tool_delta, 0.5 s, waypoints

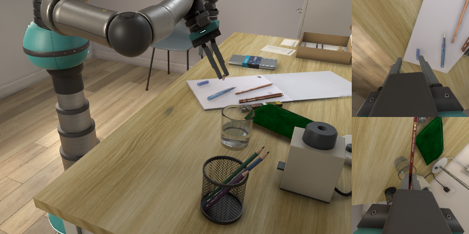R 134 312 792, 46 84 -28, 89 -46 7, 8. L 124 381 1177, -4 100 -3, 60 0 -80, 48. Camera 504, 0 50 87, 100 -1 0

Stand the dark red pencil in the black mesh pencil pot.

R331511505467484446492 L500500500
